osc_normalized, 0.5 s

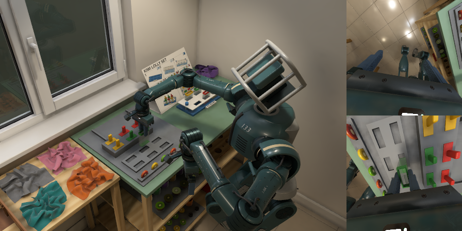R 544 -229 127, 1 1 -100, 70 -71 0, 21. L 362 205 249, 0 0 -100, 0 -100 0, 110. Base. Camera 485 976 1136, -6 -80 -60, -100 7 0

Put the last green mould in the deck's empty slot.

[-0.498, -0.537, 0.034, 0.001, 0.001, -0.014, 1.00, 0.000, 0.000, 0.000, 0.000, 0.000, 0.000, -1.00, 0.000, 0.000, 0.000]
